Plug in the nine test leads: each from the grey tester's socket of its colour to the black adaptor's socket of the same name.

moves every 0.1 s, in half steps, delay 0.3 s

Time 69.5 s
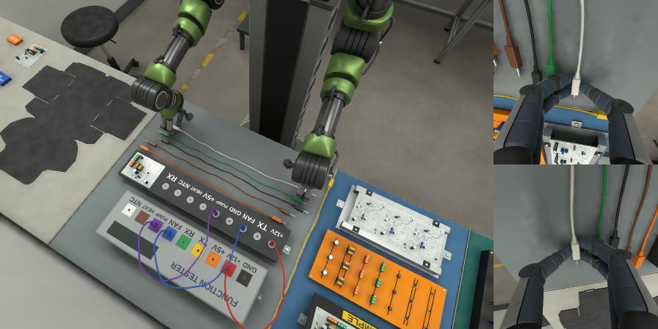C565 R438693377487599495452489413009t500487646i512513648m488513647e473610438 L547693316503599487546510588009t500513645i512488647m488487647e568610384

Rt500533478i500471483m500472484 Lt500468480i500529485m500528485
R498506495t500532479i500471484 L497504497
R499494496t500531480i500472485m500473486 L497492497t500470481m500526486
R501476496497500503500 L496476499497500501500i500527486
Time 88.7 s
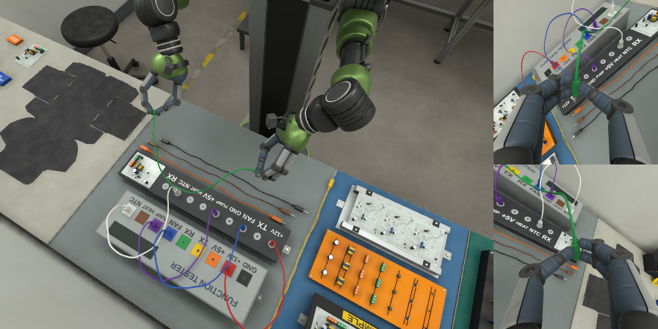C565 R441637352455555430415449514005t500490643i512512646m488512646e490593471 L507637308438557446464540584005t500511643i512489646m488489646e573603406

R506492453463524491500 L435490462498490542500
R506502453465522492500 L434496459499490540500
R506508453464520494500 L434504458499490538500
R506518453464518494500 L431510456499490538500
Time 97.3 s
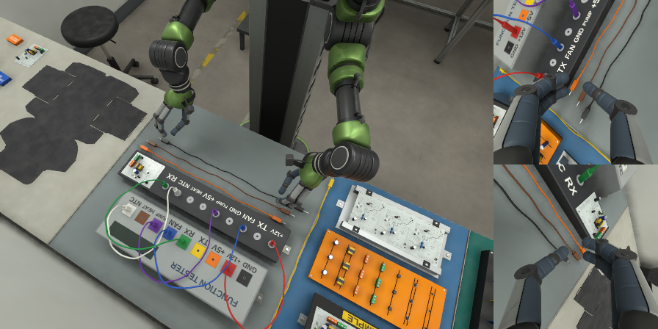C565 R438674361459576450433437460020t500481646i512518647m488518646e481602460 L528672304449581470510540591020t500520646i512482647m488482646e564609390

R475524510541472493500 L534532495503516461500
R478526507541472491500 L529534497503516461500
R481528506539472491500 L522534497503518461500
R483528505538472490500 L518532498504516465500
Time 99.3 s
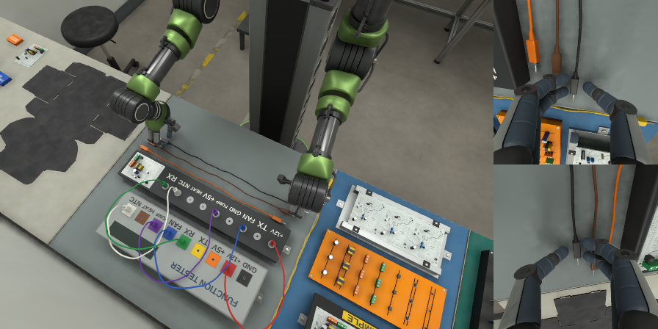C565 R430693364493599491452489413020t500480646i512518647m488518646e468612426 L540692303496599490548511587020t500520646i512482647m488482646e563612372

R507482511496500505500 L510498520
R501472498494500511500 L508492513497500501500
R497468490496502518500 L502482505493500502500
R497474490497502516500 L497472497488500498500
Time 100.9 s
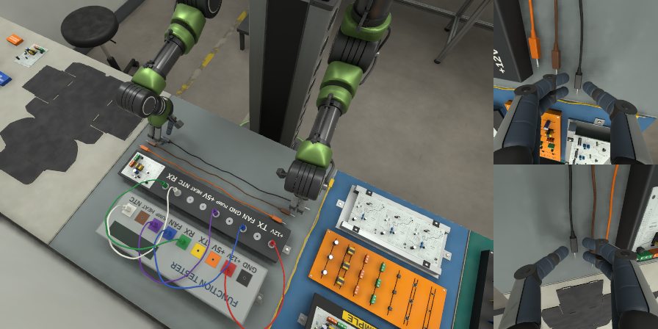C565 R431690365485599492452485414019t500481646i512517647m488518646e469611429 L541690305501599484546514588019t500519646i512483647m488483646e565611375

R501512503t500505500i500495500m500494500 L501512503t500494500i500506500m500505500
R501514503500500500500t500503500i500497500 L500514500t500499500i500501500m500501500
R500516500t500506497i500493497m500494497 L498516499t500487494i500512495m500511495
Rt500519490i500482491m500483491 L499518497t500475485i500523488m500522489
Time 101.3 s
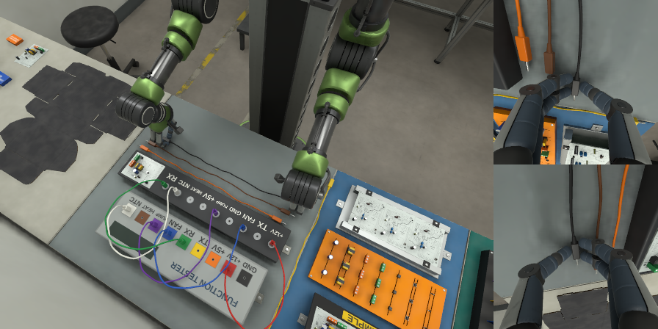C565 R431693365487599495451489414009t500487646i512513647m488513647e467612426 L541693306503599487544510589009t500513645i512487647m488487647e564612373

Rt500530481i500473485m500474485 Lt500467478i500529484m500528485
R499504497t500532479i500472485m500472485 L497506497t500468479
R499492496497500501500 L498494499497500501500
R501476496494500504500t500531480 L496478499495500502500
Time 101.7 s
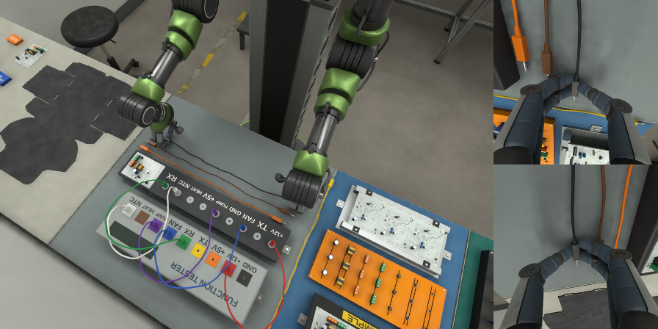C565 R431694365487599496451490414005t500489644i512512646m488512646e467612425 L541694306503599487544510589005t500510643i512488646m488488646e564612372

R503462497489500507500 L496462501490500505500
R506454502487500508500 L498454506487500506500t500474485i500524488m500523489
R508456503487500508500 L499456508487500506500t500478488i500520490m500519491
R505468504 L499468508490500505500
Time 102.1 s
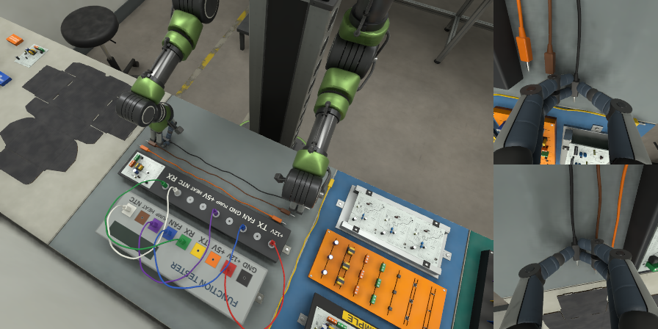C565 R431691364486599493451487414005t500490643i512512646m488512646e468612428 L540691305502599485544513589005t500510643i512488646m488488646e565612375

hold
hold
hold
hold
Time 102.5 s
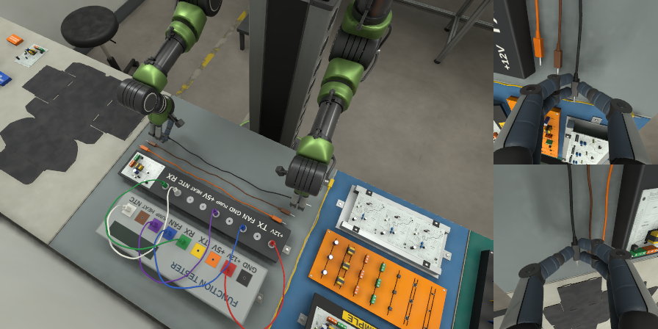C565 R432685365482598488451480415005t500490643i512512646m488512646e470611432 L540685306499598479544519588005t500510643i512488647m488488646e567611379

hold
R506488500494504500500 L500488500498496506500
R511474498485508499500 L499476497495492513500
R517456493478514496500 L496460494493488521500
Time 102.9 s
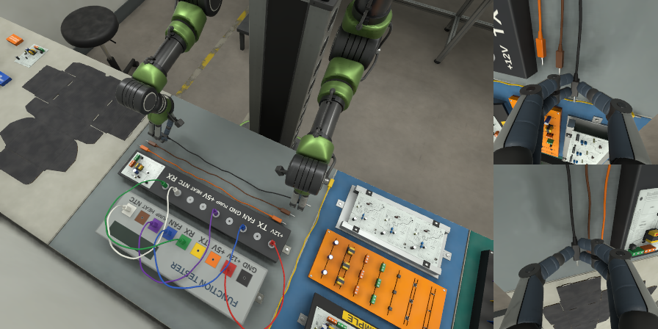C565 R432685364482598488451480415005t500490643i512512646m488512646e470611432 L540685306499598479544519588005t500510643i512488647m488488646e567611380

R522444491472518494500 L494450494490484528500
R529430485467522492500 L491438490488480534500
R534424482462524493500 L487430489487478538500
R538418477459526490500 L486426485486476540500
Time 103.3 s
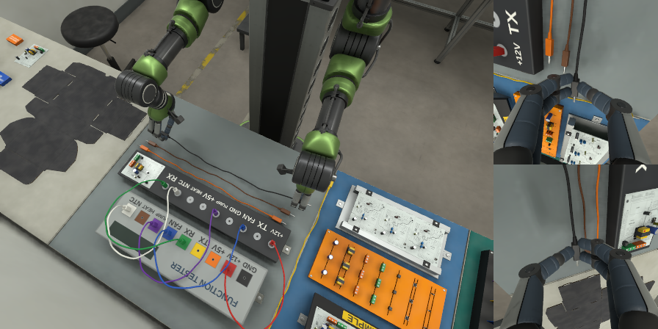C565 R434679363483596479446473421005t500490643i512512646m488512646e473610437 L539680305491596475536526589005t500510643i512488647m488488646e567610383

R539418474457526489500 L485426484485476541500
R540418470458526487500 L483426481487476542500
R541422468458524487500 L482426479490478541500
R544424465458524487500 L481428476490478541500
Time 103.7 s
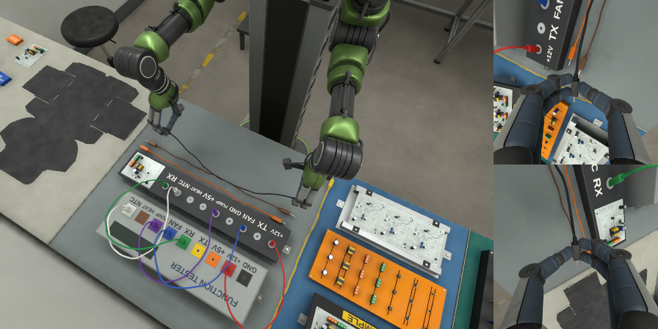C565 R440667359483590461434460437005t500490643i512512646m488512646e478608446 L536668302474590466517539590005t500510643i512488647m488488646e566609389

R548426462459524485500 L479430476492480542500
R549430458457524485500 L479432476493480542500
R550432454457524483500 L477434475495482543500
R552436450458522481500 L476436472495482545500
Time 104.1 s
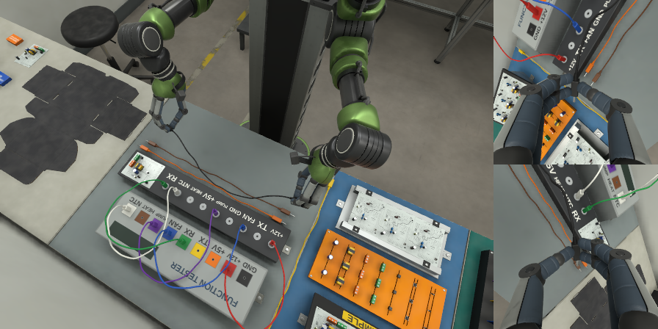C565 R447654352482580443423453457005t500490643i512512646m488512646e481604454 L532656298459580457496546589005t500510643i512488647m488488646e564609392

R553440447458520481500 L475438470495482545500
R554446445459520479500 L475442468495482545500
R555452441459520479500 L473446467495482545500
R554460438459518477500 L472454465495484545500
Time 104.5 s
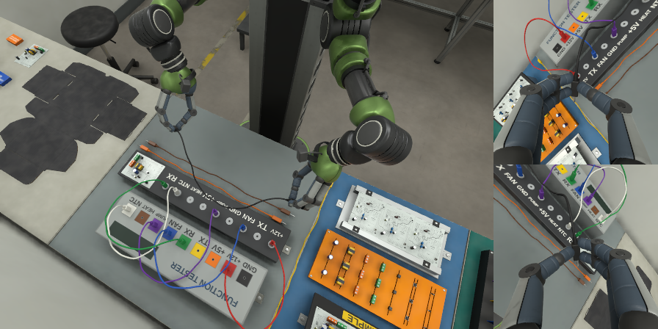C565 R455643344481567428414453480005t500490643i512512646m488512646e479601462 L528645294446567450475544586005t500510643i512488647m488488646e561609392

R554468438461516478500 L473460463495484543500
R552476438463516478500 L472466460496486541500
R552482438464516481500 L470474460497488539500
R552490438466516482500 L469482457497488537500
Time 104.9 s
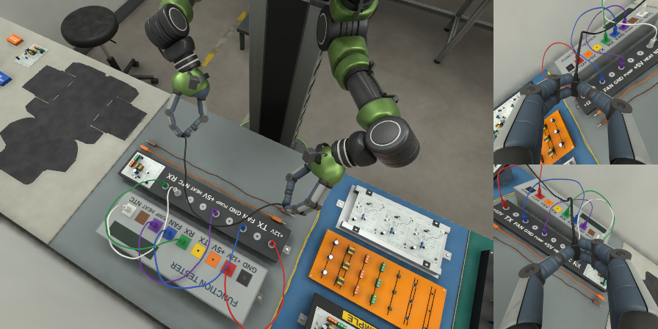C565 R464635334479552417408462499005t500490643i512512646m488512646e471601465 L523637288436551442456538582005t500510643i512488647m488488646e560609391

R552496438466514482500t500530481i500472485m500472485 L467488454497488537500
R551506435468514482500 L466494452498488535500
R551512435467514484500 L464500451499490534500
R553522434469512485500 L465510449497490531500
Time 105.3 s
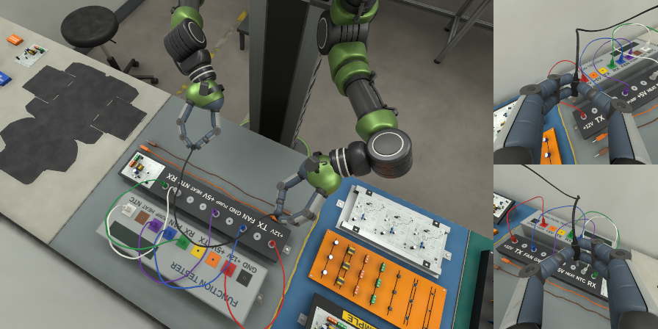C565 R472633323476538411405473514005t500490643i512512646m488512646e461603461 L518633280431535437443528577005t500510643i512488647m488488646e560610388

R553530434469512485500 L464516447498490529500
R551542433471512486500 L462526446499490527500
R548554436474514489500 L461534444500490525500i500522489
R543568439478514490500 L460544445499490521500t500477487i500523488m500520490
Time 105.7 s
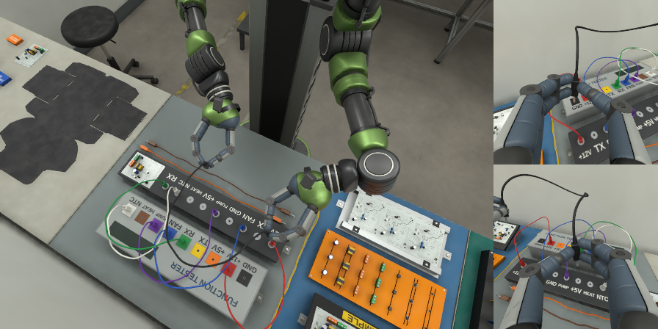C565 R480636311472524407404485526005t500490643i512512646m488512646e457607450 L512634272430522432435518574005t500510643i512488647m488488646e561611382

R537578445482514491500 L463550449500492517500t500474485i500525487m500523489
R528582452485514495500 L467556454499492515500t500471482i500528485m500525487
R520586461487512495500 L472556460500492511500t500470480i500529483m500526486
R511582468491512497500 L477554470501492509500t500473483i500527485m500524488
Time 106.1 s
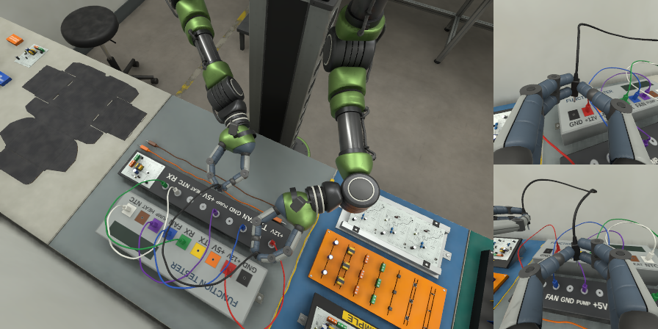C565 R487646301465513407406495535005t500490643i512512646m488512646e459611434 L505640262431512429429509570005t500510643i512488646m488488646e562612373

R506576477494510498500 L482548479t500476487i500524488m500521490
R501562485 L488540485501494503500t500479489i500522489m500519491
R498546493498504499500 L493530491
R499528497 L495518496
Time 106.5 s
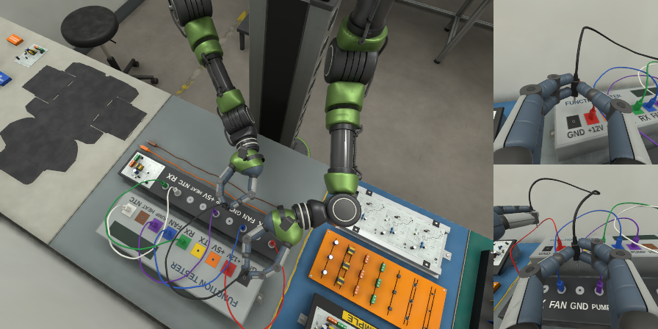C565 R489660294458508409409500542005t500490643i512512646m488512646e465612420 L501649256434509426426504567005t500510643i512488646m488488646e561612365

R499514502501502498500
R499504502
hold
hold
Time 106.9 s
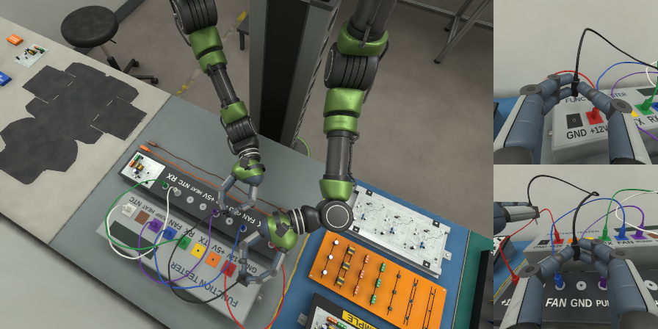C565 R489666293457507410410500543005t500490643i512512646m488512646e467612415 L500653254435509425425504566005t500510643i512488646m488488646e561612363

hold
hold
L499498502499500502500
hold
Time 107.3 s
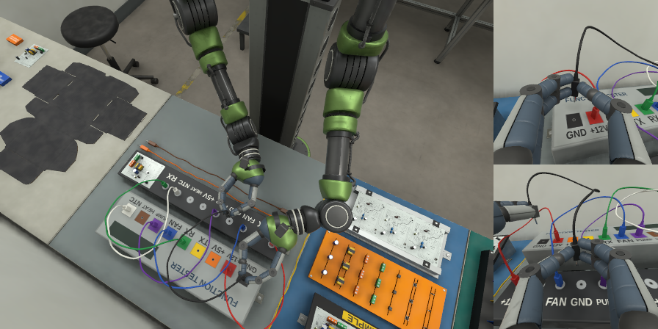C565 R489666293457508410410500544005t500490643i512512646m488512646e467612415 L500653254435509425425504566005t500510643i512488646m488488646e561612362

hold
hold
R501500503
R501510503e500510500 L501508503e500510500
R501526503e500528500 L501524503e500528500
